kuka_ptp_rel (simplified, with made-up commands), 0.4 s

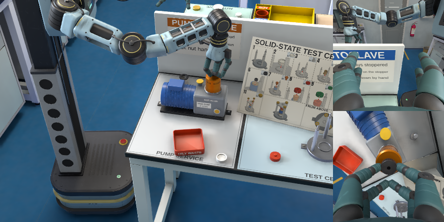R joints 68 27 -49 57 -124 103 151, 607 -263 1000, 0 0 -100, 66 75 0, 24, tips 19 -19 130, 19 21 130, -19 6 126, -19 -5 125. L joints 24 27 -9 92 116 -95 20, 441 110 1094, -22 -97 -11, -98 22 -1, 112, tips 19 66 131, 19 -66 131, -19 -66 131, -19 66 131. Torso joints 759. Base. Camera 503 -1634 2050, -5 74 -67, 100 3 -5

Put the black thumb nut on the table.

R: PTP_REL {A1 2.60, A2 -0.65, A3 -5.18, A4 -1.55, A5 3.78, A6 -1.86, A7 -39.67}
R: GRIP(9.7)
R: SET_thumb({thumb_x 0.1, thumb_y -10.5, thumb_z 4.2})
R: SET_index({index_x 0.0, index_y 14.7, index_z 7.3})
R: SET_middle({middle_x 0.0, middle_y 15.0, middle_z 6.4})
R: SET_ring({ring_x 0.0, ring_y -14.9, ring_z 6.7})
L: PTP_REL {A1 -0.02, A2 0.00, A3 0.00, A4 0.06, A5 -0.01, A6 0.03, A7 0.03}
